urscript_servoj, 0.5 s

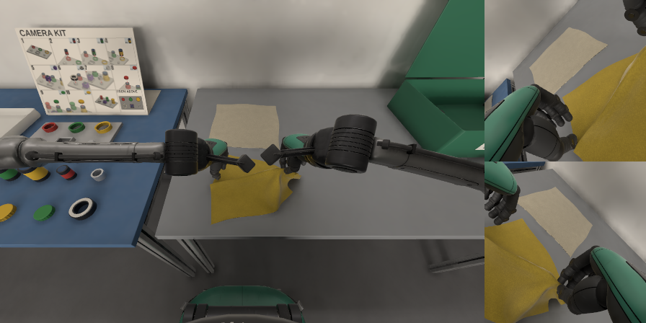R joints 68 58 -71 138 40 -82 68, 417 -114 102, 0 0 -100, 99 15 0, 0, tips 17 46 121, 21 58 125, 4 54 124, -12 52 122, -27 54 109. L joints 90 47 -99 128 37 -73 80, 442 62 65, 3 1 -100, -98 20 -3, 19, tips 15 -30 124, 21 -64 125, 4 -64 125, -13 -65 122, -28 -67 109. Torso joints 231. Base. Head 0 43. Camera 143 0 475, 63 0 -78, 0 -100 0
servoj([1.1915, 1.0184, -1.2411, 2.4043, 0.7050, -1.4269, 1.1878]) # right
rq_move(255) # right
set_thumb([0.017, 0.046, 0.121]) # right
set_index([0.021, 0.058, 0.125]) # right
set_middle([0.004, 0.054, 0.124]) # right
set_ring([-0.012, 0.052, 0.122]) # right
set_little([-0.027, 0.054, 0.109]) # right
servoj([1.5636, 0.8174, -1.7275, 2.2392, 0.6515, -1.2702, 1.4007]) # left
rq_move(204) # left
set_thumb([0.015, -0.030, 0.124]) # left
set_index([0.021, -0.064, 0.125]) # left
set_middle([0.004, -0.064, 0.125]) # left
set_ring([-0.013, -0.065, 0.122]) # left
set_little([-0.028, -0.067, 0.109]) # left
set_torso([0.231])
set_base([0.000, 0.000, 0.0000])
set_head([0.0007, 0.7502])

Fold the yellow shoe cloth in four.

set_thumb([0.018, 0.056, 0.117]) # right
set_index([0.021, 0.049, 0.122]) # right
set_middle([0.004, 0.051, 0.123]) # right
servoj([1.5296, 0.8153, -1.7448, 2.2239, 0.6061, -1.2476, 1.4109]) # left
rq_move(166) # left
set_thumb([0.015, -0.021, 0.124]) # left
set_index([0.021, -0.073, 0.125]) # left
set_middle([0.004, -0.073, 0.125]) # left
set_ring([-0.013, -0.073, 0.122]) # left
set_little([-0.028, -0.075, 0.109]) # left
set_head([0.0020, 0.7500])
